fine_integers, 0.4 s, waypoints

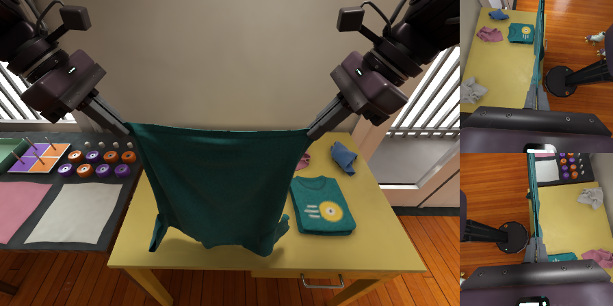R 431 -147 1292, 1 50 -87, 100 -2 0, 2. L 436 189 1292, 0 -50 -86, -100 1 -1, 3. Base. Head 0 45. Camera 137 0 1533, 70 0 -71, 0 -100 0
43068,-14734,129163,-19518,-19107,-5195,188,43616,18913,129174,19119,-19386,5213,279,0,0,0,-4,7863

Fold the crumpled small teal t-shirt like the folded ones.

40127,-14694,128986,-19497,-19098,-5164,208,40658,19038,128964,19111,-19375,5177,458,-6,0,0,-4,7865
